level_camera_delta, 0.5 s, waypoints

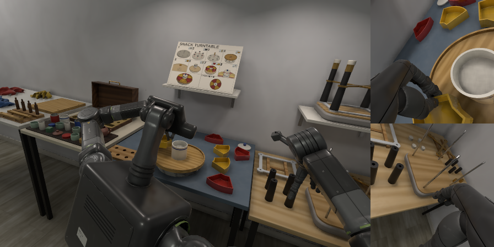R 416 399 498, 0 100 0, 91 0 41, 96, tips 15 -12 123, 21 106 124, 4 106 125, -13 107 122, -28 104 102. L -47 476 965, -3 100 -1, -74 -3 -67, 0, tips 11 -40 123, 23 -49 125, 7 -54 125, -10 -43 56, -22 -41 51. Base. Camera 594, 3 37 93, 100 -8 0

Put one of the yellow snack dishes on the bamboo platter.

R500500500t500500500 L510514498504474501500t518457471i493523487m497524484r500500500l500500500 B500500500
